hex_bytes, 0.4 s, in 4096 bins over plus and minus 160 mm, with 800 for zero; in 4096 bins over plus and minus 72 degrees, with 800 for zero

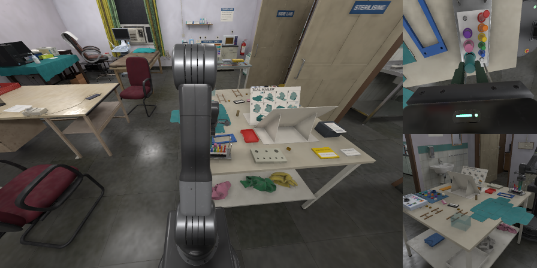R 54 566 605, 0 100 0, -5 0 -100, 22. Base. Head -4 40. Camera 674, 0 64 76, 100 0 0

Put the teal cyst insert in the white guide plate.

7F6802930800800800FF1800800800800800
